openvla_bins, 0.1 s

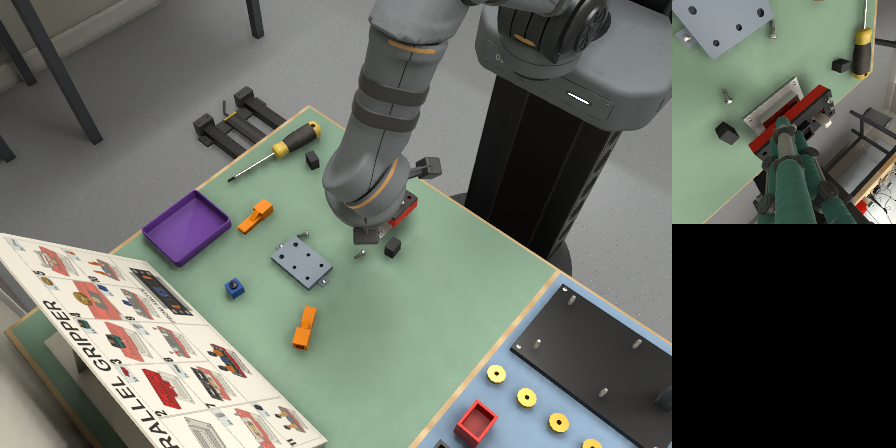R 44 -33 896, 4 7 100, -87 -48 7, 13. Base. Camera 809, -3 -57 -82

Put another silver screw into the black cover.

130 128 127 130 137 157 20 128 128 128
